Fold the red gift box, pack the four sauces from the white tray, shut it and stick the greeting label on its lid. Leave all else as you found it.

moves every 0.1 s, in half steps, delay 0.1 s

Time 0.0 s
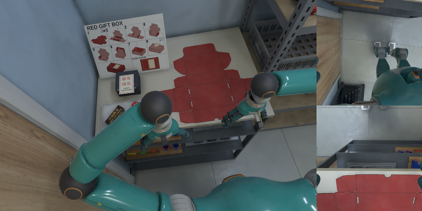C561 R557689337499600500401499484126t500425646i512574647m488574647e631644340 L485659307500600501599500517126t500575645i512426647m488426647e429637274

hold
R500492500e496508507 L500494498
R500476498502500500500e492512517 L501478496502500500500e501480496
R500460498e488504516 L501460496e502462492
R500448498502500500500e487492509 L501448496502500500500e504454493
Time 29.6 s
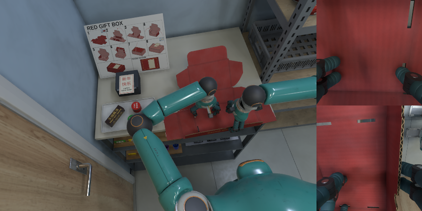C561 R552716355485599506513508401068t500457645i512543646m488543647e635662345 L525728365502600501401502489072t500544645i512454646m488455646e461670325

R504532559496498499500i500494500 Lm500497501
R502544550498498500500m500494500 Li500497502
R501544537i500494500 Lt500504500i500498501
R503542530i500492501m500495500
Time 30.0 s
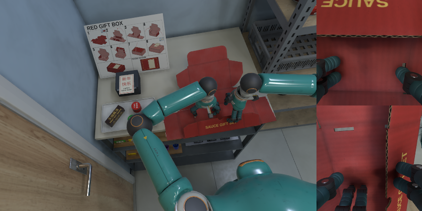C561 R553721363485599502514504401069t500457645i512545646m488543647e634665346 L525728365502600502401502489072t500544646i512455647m488454647e461670325

R505540522i500489501 Lt500504500m500498500
R505536515i500486502m500490500
R505520503i500484502m500489500 Lt500504500i500498501
R508502492i500483502 Lm500499500
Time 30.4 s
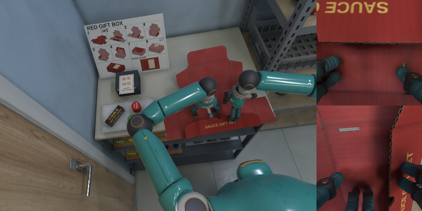C561 R553722364486599499514501401070t500457645i512546646m488543646e633666346 L526728365502600501401502489073t500545646i512455647m488455647e461670325

R508484473i500484501m500490500e519480496 Li500498501
R510468457512500501500i500487501 Lt500504500
R514466442516500500500i500491500m500500501
R518476434519502498500i500495500m500505500 Li500498501
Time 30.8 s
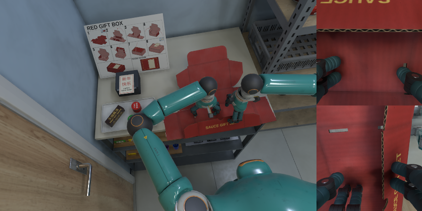C561 R554717357486599505513507401060t500457645i512534647m488534646e637661345 L526728365502600501401502489073t500545645i512455646m488455646e461670325

R532476444515502497500i500499500m500506500
R548472462511500498500i500503500m500505500
R559466477i500508499 Lm500499500
R562466490i500508499 Li500499501
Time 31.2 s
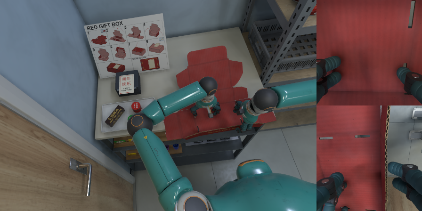C561 R562710346487598516512518402062t500457645i512533647m488540647e646656342 L526728365502600501401502489073t500545645i512455646m488455646e461670325

R567482502500500502500i500507499 Lm500499501
R569502510499500504500 Lm500500501
R559510512i500502500
R543510510498498501500e548498470
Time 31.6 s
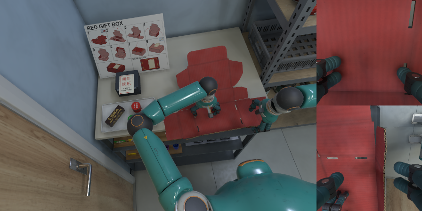C561 R577707346485598516512518402066t500457645i512541646m488540647e662655334 L526728365502600501401502489073t500546645i512456646m488455647e461670325

R521506507
hold
Lt500503501
hold
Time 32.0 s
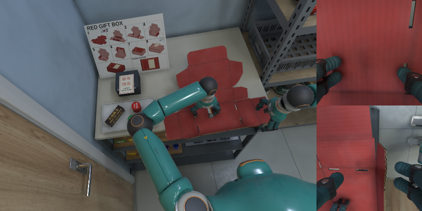C561 R581708347484598515513517402066t500457645i512541646m488540647e665654332 L526728365502600501401502489073t500546646i512456647m488455647e461669325

R500502502
hold
R500504502 Lt500500499i500502500m500502500
Lt500495500i500505500m500505500
Lt500491500i500508500m500508500
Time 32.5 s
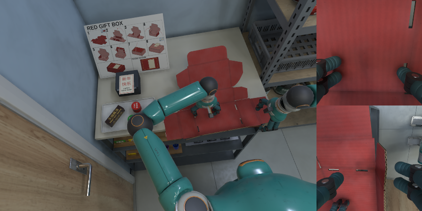C561 R581708347484598515513517402066t500457645i512541646m488540647e665655332 L526728365502600501401502489072t500545645i512456646m488456646e461669325

Lt500492500i500506500m500507500
Lt500495500i500504500m500505500
Lt500497500m500504501
R499510504501500502500 Lt500499500i500502501m500502501
R502526507503498503500
R505538514506496501500 Lt500501500i500501501
